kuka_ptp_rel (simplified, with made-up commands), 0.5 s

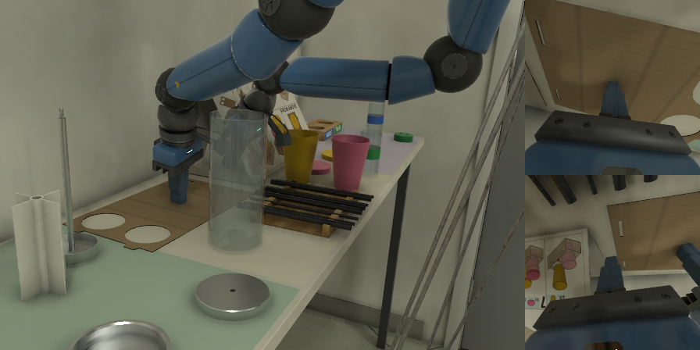R joints -13 6 83 -15 -64 15, 564 -160 60, 47 -13 -87, 1 99 -14, 0. L joints -22 36 33 8 -58 18, 598 -22 16, 14 -19 -97, 2 98 -19, 0. Torso joints 789. Base. Camera 30 747 362, 43 -85 -30, -89 -46 4

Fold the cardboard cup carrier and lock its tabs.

R: PTP_REL {A1 0.19, A2 0.13, A3 -0.27, A4 0.15, A5 0.14, A6 -0.18}
L: PTP_REL {A1 -0.48, A2 2.33, A3 -4.59, A4 0.05, A5 2.22, A6 0.18}
L: GRIP(0.1)
SET_base({forward 0.1, left 0.3, turn_left 0.10})
